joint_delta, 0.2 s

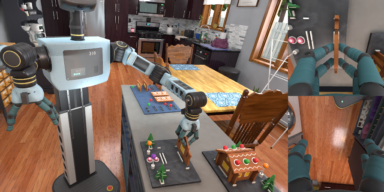R joints -14 101 29 135 -72 93 160, 332 -291 290, 0 0 -100, 36 93 0, 112, tips 19 -66 131, 19 66 131, -19 66 131, -19 -66 131. L joints 67 25 -60 53 -118 94 81, 601 246 119, -4 2 -100, 51 86 -1, 2, tips 19 10 130, 19 -9 131, -19 -9 131, -19 9 130. Torso joints 780. Base. Camera 935 -371 653, -65 63 -43, 67 74 8

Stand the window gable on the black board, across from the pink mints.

Ri500500500m500500500r500500500 L494499499498499491499498t500487494i500522488m500521489r500479489 B500500500
